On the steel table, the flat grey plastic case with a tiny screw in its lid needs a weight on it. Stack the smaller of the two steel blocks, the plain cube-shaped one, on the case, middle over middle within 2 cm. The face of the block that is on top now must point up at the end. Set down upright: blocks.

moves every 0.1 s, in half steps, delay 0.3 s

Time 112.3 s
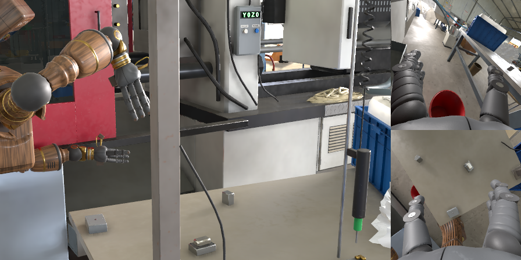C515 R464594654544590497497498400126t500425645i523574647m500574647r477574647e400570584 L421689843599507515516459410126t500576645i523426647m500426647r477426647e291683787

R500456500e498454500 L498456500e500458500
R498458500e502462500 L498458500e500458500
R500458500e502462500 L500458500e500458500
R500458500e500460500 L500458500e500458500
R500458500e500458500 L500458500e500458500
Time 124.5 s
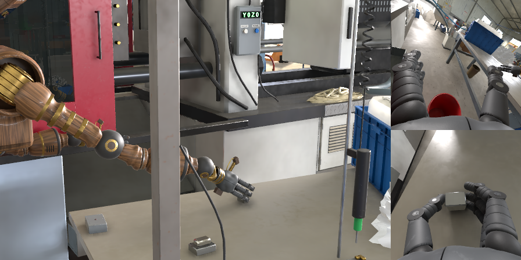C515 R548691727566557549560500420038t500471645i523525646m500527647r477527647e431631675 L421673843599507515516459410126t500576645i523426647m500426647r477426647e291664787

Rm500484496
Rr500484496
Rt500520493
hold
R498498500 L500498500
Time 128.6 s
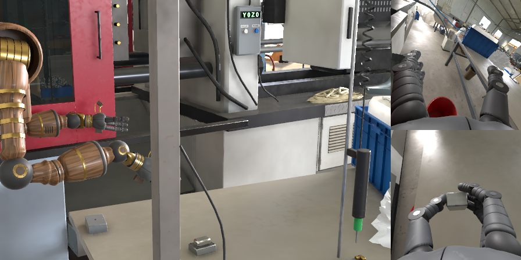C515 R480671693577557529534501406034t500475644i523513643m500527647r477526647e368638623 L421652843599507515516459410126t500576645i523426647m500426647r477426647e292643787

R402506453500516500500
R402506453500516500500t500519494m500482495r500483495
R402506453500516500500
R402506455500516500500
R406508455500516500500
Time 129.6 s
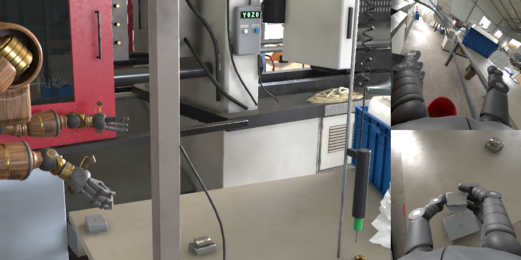C515 R429674667582557506506502400034t500475644i523513643m500527647r477526647e317618611 L421652843599507515516459410126t500576645i523426647m500426647r477426647e292643787

hold
hold
R498510498
R496522498
R498526500
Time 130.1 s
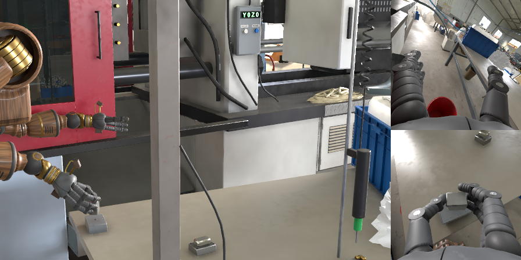C515 R420676663582557502500503400034t500475644i523513643m500527647r477526647e307613614 L421652843599507515517459410126t500576645i523426647m500426647r477426647e292643787

R498524500
R498520500
R498514500
R500506500
hold
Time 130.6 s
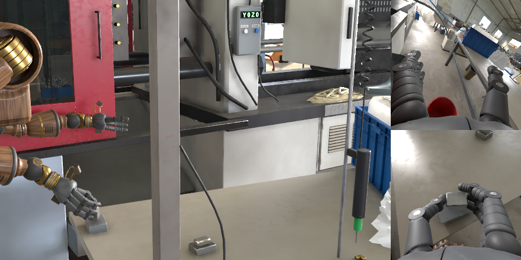C515 R419682662582557501500502400034t500475644i523513643m500527647r477526647e308615616 L421652843599507515517459410126t500576645i523426647m500426647r477426647e292643787

hold
Rt500515495m500487496r500488496
R500498498t500505499m500495499r500496499
Rt500499500i500501500m500501500r500501500
Rt500498500i500502500m500502500r500502500
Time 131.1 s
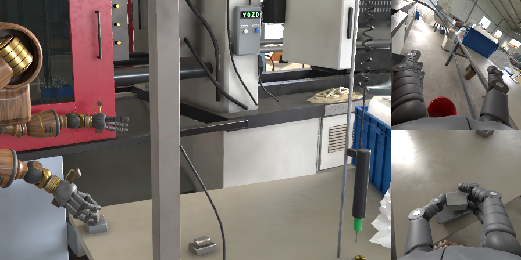C515 R419684662582557502500503400034t500475644i523513643m500527647r477526647e308615616 L421652843599507515516459410126t500576645i523426647m500426647r477426647e292642787

Rt500497500i500504500m500503500r500503500
R500498500t500496500i500505501m500504500r500504500
R500488500t500487500i500519503m500511500r500511500
R498476500t500480500i500527503m500518499r500518499
R498460498t500479500i500528502m500518499r500519499
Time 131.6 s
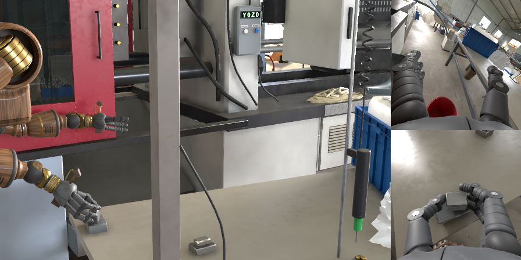C515 R419684662582557502500503400040t500472645i523515643m500530647r477529647e308615616 L421652843599507515516459410126t500576645i523426647m500426647r477426647e292643787

R500446494i500520501r500513500
R501436488i500512500m500506500
R501434482
R501446480
R501460480
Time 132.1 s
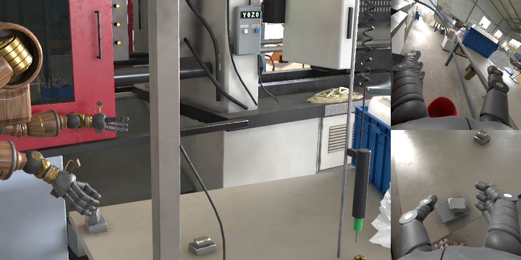C515 R419673661582557502500503400080t500451645i523546647m500549646r477549647e308612612 L421652843599507515516459410126t500576645i523426647m500426647r477426647e292643787

R501478488
hold
hold
hold
hold
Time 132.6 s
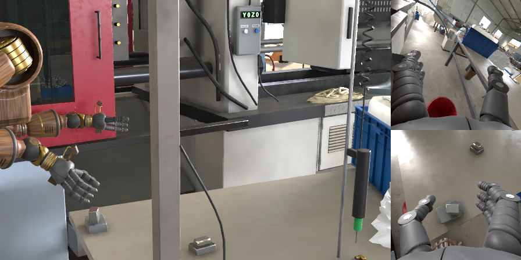C515 R419663657582557502500503400084t500449645i523550647m500551647r477550647e316602597 L421652842599507515516459410126t500576645i523426647m500426647r477426647e292643787

hold
hold
hold
hold
hold
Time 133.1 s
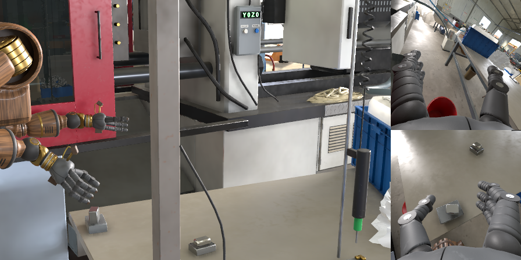C515 R419663657582557501500503400084t500449645i523550647m500551647r477550647e315603597 L421652843599507515516459410126t500576645i523426647m500426647r477426647e292643787

hold
hold
hold
hold
hold
hold
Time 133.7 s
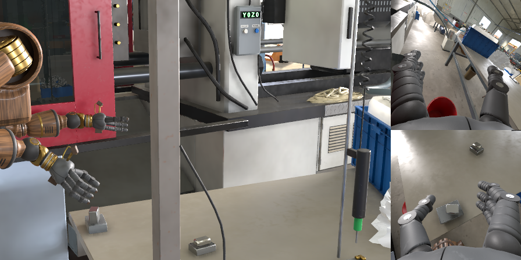C515 R419663657582557501500503400084t500449645i523550647m500551647r477550647e315603597 L421652843599507515516459410126t500576645i523426647m500426647r477426647e292643787

hold
hold
hold
hold
hold
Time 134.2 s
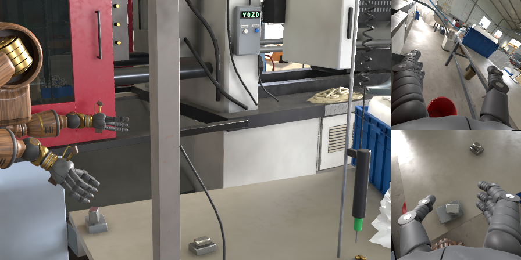C515 R419663657582557501500503400084t500449645i523550647m500551647r477550647e315603597 L421652843599507515516459410126t500576645i523426647m500426647r477426647e292643787

done
